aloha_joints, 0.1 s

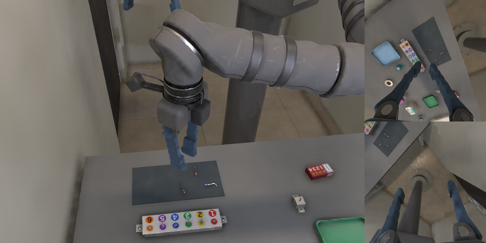R joints 115 19 -97 108 -98 101 -152, 416 0 313, 0 0 -100, 45 -89 0, 124. L joints 69 50 -63 93 121 -125 14, 559 317 159, 0 0 -100, -93 -35 0, 24. Camera 806 644 639, -44 -58 -69, -80 60 0
[1.199, 0.864, -1.108, 1.628, 2.110, -2.190, 0.249, 0.19, 2.009, 0.328, -1.697, 1.878, -1.717, 1.771, -2.655, 1.00]

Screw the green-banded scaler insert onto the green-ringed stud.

done
